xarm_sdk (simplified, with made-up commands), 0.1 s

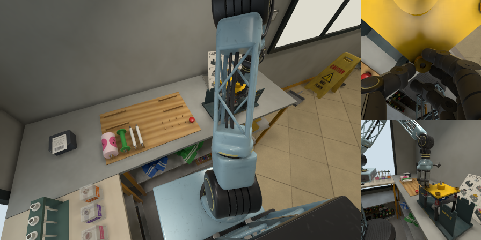R 556 -389 224, 0 0 -100, -67 -74 0, 22, tips 0 -21 175, 30 10 178, 0 25 178, -30 -8 171. Base. Head -19 53. Camera 11 178 889, 57 -20 -80, -33 -94 0
arm.set_servo_cartesian([556.1, -388.7, 223.5, 179.9, 0.1, -42.3])
arm.set_gripper_position(125)
arm.move_thumb(0.0, -20.6, 174.8)
arm.move_index(30.3, 9.9, 178.1)
arm.move_middle(0.0, 25.1, 178.4)
arm.move_ring(-30.3, -8.3, 171.2)
base.move(0.0, 0.0, 0.0)
head.move(-19.2, 53.1)

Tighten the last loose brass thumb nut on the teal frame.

arm.set_servo_cartesian([553.3, -387.9, 224.4, 179.8, 0.2, -42.8])
arm.set_gripper_position(189)
arm.move_thumb(0.0, -28.6, 174.8)
arm.move_index(30.3, 21.9, 178.1)
arm.move_middle(0.0, 32.1, 178.4)
arm.move_ring(-30.3, 5.7, 174.2)
base.move(-0.1, 0.0, 0.0)
